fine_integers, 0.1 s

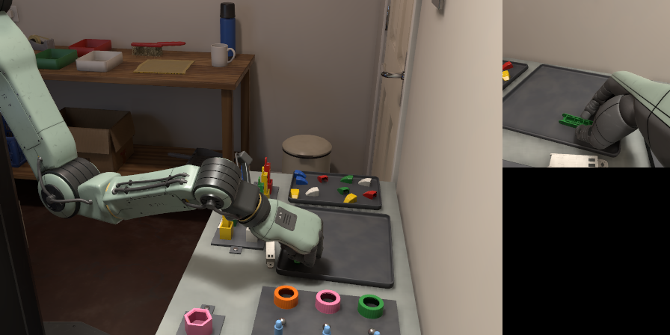R 679 183 23, -11 49 -87, 98 21 0, 3, tips 20 40 148, 21 71 150, 8 52 87, -13 48 78. Base. Camera 1019 -648 617, -43 80 -42, 88 48 1
67873,18255,2291,-16953,-21010,-4493,282,1978,3977,14843,2126,7117,15004,806,5220,8722,-1342,4828,7764,0,0,0

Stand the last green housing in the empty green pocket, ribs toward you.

67829,18330,3172,-16902,-21149,-4430,0,1978,4677,14643,2226,6417,14804,806,5220,8322,-1342,4828,7364,0,0,-5
